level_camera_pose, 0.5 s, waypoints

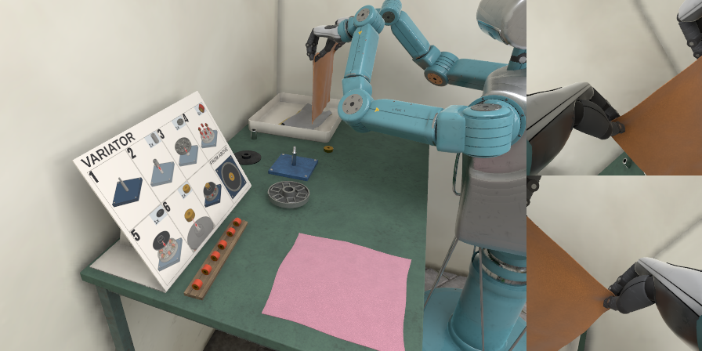R 264 279 1436, -36 88 31, -76 -46 45, 0, tips 14 38 125, 22 49 125, 3 47 126. L 168 278 1262, -31 88 36, 76 46 -46, 0, tips 14 -37 125, 18 -50 125, 4 -47 125. Base. Camera 565, 0 50 86, 100 0 0
R566570609464588531424454545000t500500500i500500500m500500500 L542570566469588536576546454000t500500500i500500500m500500500 B500500500

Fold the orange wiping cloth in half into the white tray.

R570573611468590529422457546000t502519493i498489496m501494497 L545573568473590534577542452000t503481493i502513495m500505498
